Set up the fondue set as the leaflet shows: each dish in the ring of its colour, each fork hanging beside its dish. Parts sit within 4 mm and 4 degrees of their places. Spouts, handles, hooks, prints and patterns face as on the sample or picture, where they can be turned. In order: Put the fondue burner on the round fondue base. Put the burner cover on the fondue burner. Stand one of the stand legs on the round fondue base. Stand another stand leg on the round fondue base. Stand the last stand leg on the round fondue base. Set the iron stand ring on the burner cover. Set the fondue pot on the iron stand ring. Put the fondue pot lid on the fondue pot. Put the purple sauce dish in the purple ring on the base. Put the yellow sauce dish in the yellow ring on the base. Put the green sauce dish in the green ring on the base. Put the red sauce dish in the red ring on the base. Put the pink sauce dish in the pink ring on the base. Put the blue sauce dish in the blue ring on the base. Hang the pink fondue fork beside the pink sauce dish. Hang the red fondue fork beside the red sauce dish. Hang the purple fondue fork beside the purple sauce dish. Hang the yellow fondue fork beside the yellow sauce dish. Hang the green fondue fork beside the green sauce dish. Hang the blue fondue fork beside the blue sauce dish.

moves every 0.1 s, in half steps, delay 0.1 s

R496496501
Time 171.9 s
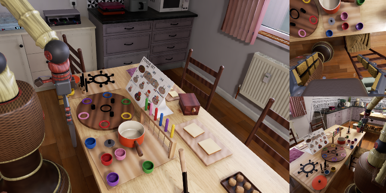C535 R433652426500600500542500409132e356526469

B500498505
B502491516
R498498500 B504482532
B506475547
B508469559
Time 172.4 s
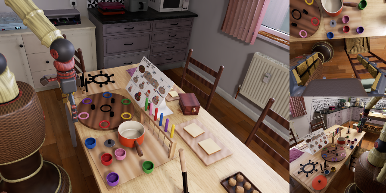C535 R439652430500600500548500412132e359526467

B509464567
B510462571
B510462570
B509465566
B508469558
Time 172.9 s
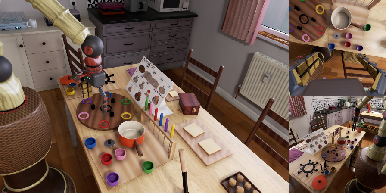C535 R460652443500600500566500425132e374526463

B506475546
B504483531
B502492515
hold
hold
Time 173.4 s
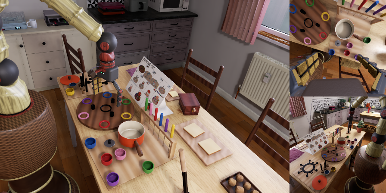C535 R472652456500600500576500435132e383526462

hold
hold
R495500505500500500460
R487502517500500500460
R471508538500500500460
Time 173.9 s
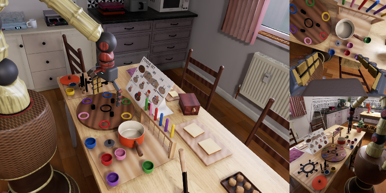C535 R471652457500600500576500435132e383526462

R458516557
R449522575
R441524586
R438528591502500500460
R438528591502500500460
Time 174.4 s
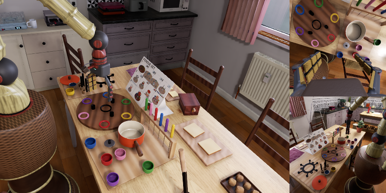C535 R460657472500600499576499435118e377525466

R437528589502500502466
R437528589
R440528591
R438528591
R438528591
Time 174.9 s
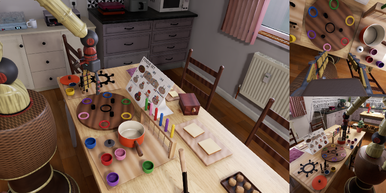C535 R443667499500600499576499435076e372525471

R438528591
R438528591
R438530591
R440528591
R440528591
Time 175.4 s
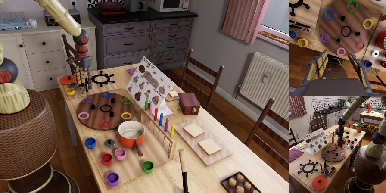C535 R427675524500600498576499435076e372527480

R440528591
R440528591
R440528593
R440528591
R440528591
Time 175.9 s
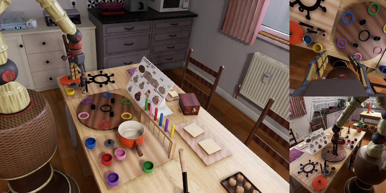C535 R413682546500600499576499435076e373532494

R442528590
R442528590
R442530590
R441534588
R444538584
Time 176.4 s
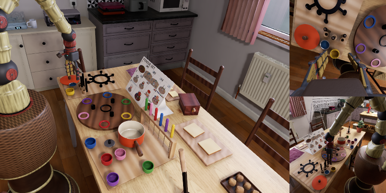C535 R395692573500600499576499435076e371539512

R457542565
R472546544
R488548521
R497546505
R502530498
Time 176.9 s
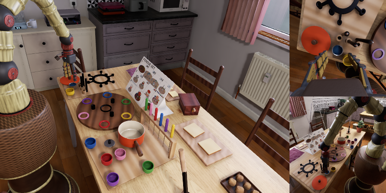C535 R387704586500600499576499435076e369549527

R502514498
R502502498502498500500
hold
hold
R500498498
hold
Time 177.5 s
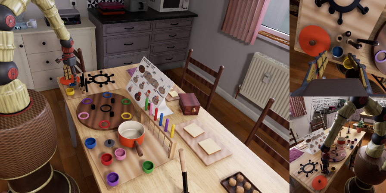C535 R387708586500600500577500436076e370551529

hold
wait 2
R501494496
R501492494
hold
hold
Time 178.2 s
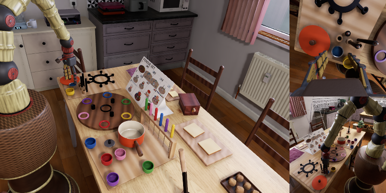C535 R387707586500600500577500436076e370551529

hold
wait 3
R500502500
R501512504
R503532504
R503548504
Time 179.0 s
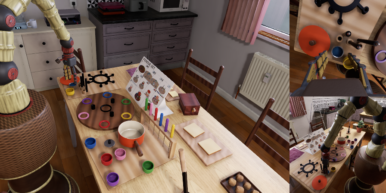C535 R387709586500600500577500436076e371552530

R502548500
R500538500502500500460
R499522496502500500460
R499510496500500500460
hold
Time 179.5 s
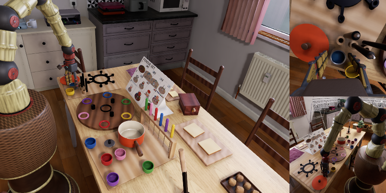C535 R387720587500600500577500436076e372560536

R500498498500500500460
R502496498502500500460
R502496498500500500460
R499496496500500500490
R500496498500500500490
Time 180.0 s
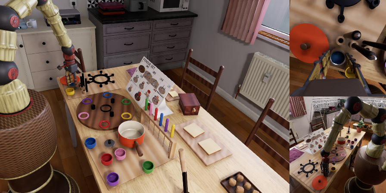C535 R387721587500600500577500436055e373560537

R500496498500500500490
hold
hold
hold
hold
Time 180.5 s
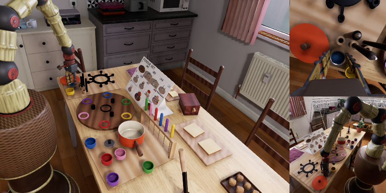C535 R387721587500600500577500436055e372560537

R499488496
R501478496
R504454497
R505430493
R510406488
R517396483
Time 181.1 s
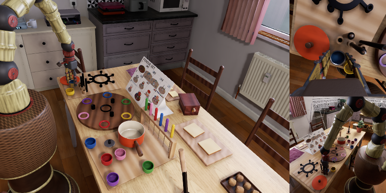C535 R388712586500600500577500436055e371554532

R530396474
R544406463
R560426450
R572448440
R581472432
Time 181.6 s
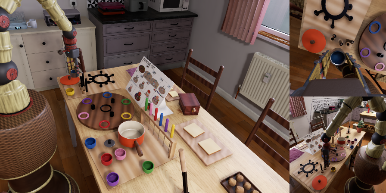C535 R397688579500600500577501436055e372540514

R584492427
R584508427
R584518427
R584522429
R584522429
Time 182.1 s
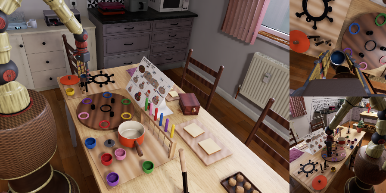C535 R419687561499600500577501436055e380538505

R584522427
R584522427
R584524427
R582528430
R577534435
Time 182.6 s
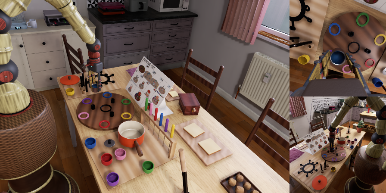C535 R441693542499600500577501436055e393541500

R570540440
R549546456
R526548475
R508548490
R502542498
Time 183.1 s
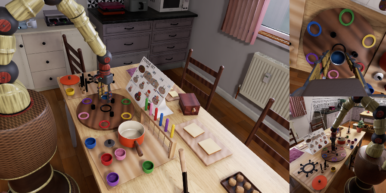C535 R456705530499600500577501436055e406549498

R498528498
R498514498
hold
hold
hold
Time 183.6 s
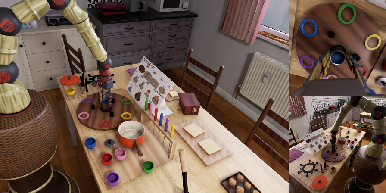C535 R456712529500600500577500436055e410553501

hold
hold
R498498500
hold
R498496500
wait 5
R498504498
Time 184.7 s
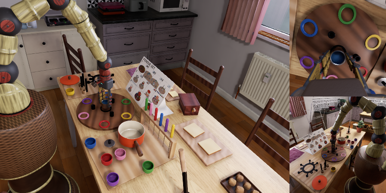C535 R456712530500600500577500436055e410553501

R499512496
R499516496
R500516498
R498512498
R498508498
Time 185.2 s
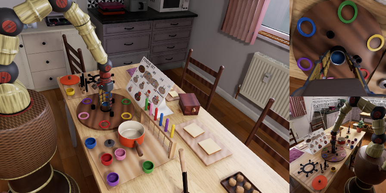C535 R456716529500600500577500436055e412556502

hold
hold
hold
R498500500500500500513
hold
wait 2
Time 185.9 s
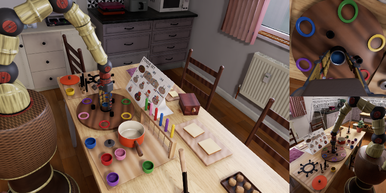C535 R456717529500600500577500436055e413557502

hold
hold
hold
hold
R498488498
R500478498
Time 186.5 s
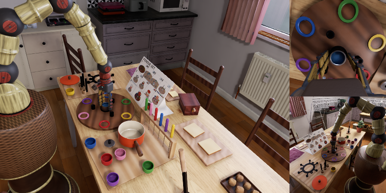C535 R456718529500600500577500436068e413557502

R501456494
R500438488500500500468
R505426471
R509428450
R515450426
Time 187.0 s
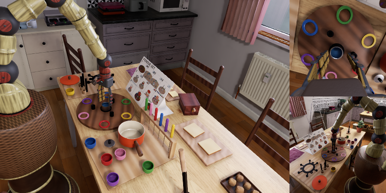C535 R457706526500600500577500436068e407549497

R520474409
R524492398
R523496394
R521496394
R521496394
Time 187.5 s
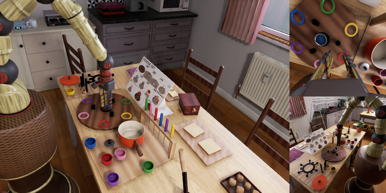C535 R462699503500600501577501436035e406543483

R521498394
R521500394
R523502396
R521506396
R520514403
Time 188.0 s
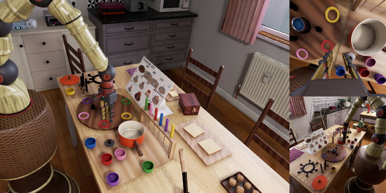C535 R468699475500600501577501436036e409544469

R517520415
R510532445
R503542473500500498500
R500544492
R497538496
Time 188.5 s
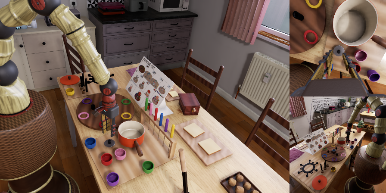C535 R472706457500600501576501436036e416549460

R498524498
R498512498
hold
hold
hold
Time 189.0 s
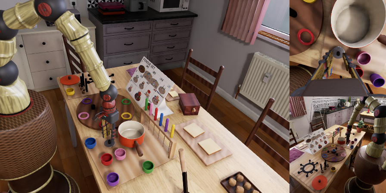C535 R472713457500600501576500436036e419553460

R498498500
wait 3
R497504496
R497514494
R497528496
R497534496498500500464
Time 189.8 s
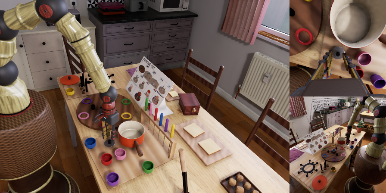C535 R472715456500600501577500436036e421554459

R498526498
R498512500
R496502501
hold
hold
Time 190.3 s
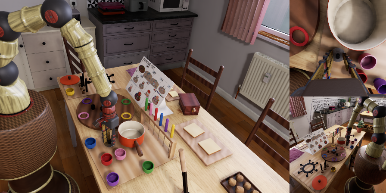C535 R472721456500600500577500436036e424558460

hold
hold
hold
hold
hold
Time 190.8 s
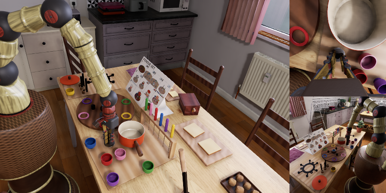C535 R472721456500600500577500436014e424558460

hold
hold
R498490502
R498482509
R491470528
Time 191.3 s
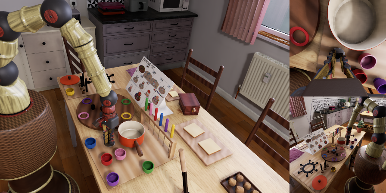C535 R472720456500600500577500436014e424558460

R486462554
R480458579
R475460596
R473466605
R473470607
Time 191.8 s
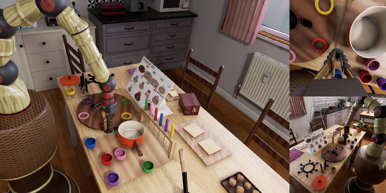C535 R468711475500600499577499436013e417551469

R474472609
R474474609
R474476609
R474476609
R474476609
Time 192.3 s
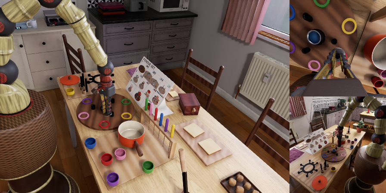C535 R462705504500600499577499436013e409547484

R473478605
R477484592
R481490575
R488504545
R495516519
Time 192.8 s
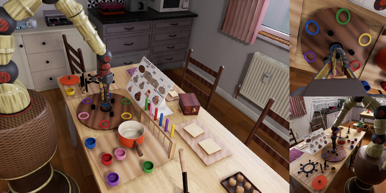C535 R456701528500600499577499436013e404546496

R499518504
R500510500
R500502498
hold
hold
hold
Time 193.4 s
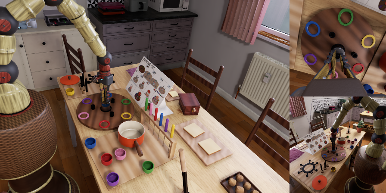C535 R456705529500600500577500436013e406549498

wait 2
R498502498
R499506496
R499512496
R500516498
R498518498
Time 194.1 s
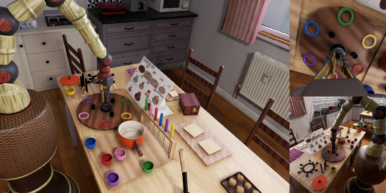C535 R456707529500600500577500436013e407550499

R498514498
R498506498
R498502498
hold
hold
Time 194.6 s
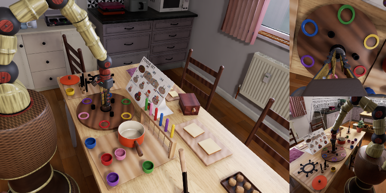C535 R456710529500600500577500436013e409552500

R500498500500500500513
hold
hold
hold
hold
R498498498
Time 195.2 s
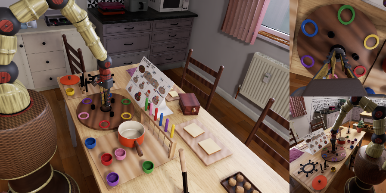C535 R457710529500600500577500436016e409552500

hold
hold
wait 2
R498490500
R496482503
R486468513500494500500
